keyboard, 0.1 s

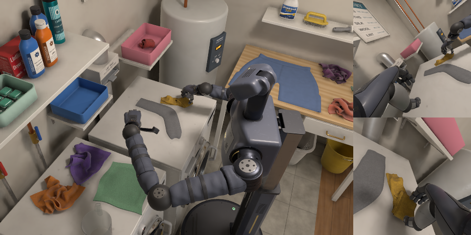R 138 1327 1478, -9 99 13, -57 -16 80, 45, tips 14 17 124, 21 77 125, 4 77 125, -12 78 122, -28 80 109. L -125 1132 1073, -2 90 43, 5 44 -90, 41, tips 15 -19 124, 21 -75 126, 4 -75 126, -13 -75 122, -28 -78 110. Base. Camera 2224, 4 71 70, 100 -6 0

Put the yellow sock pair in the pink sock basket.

R> d1 f5 s1 i1 j1 z8 thumb 1 -2 0 index 0 2 0 middle 0 2 0 ring 0 2 0 little 0 2 0
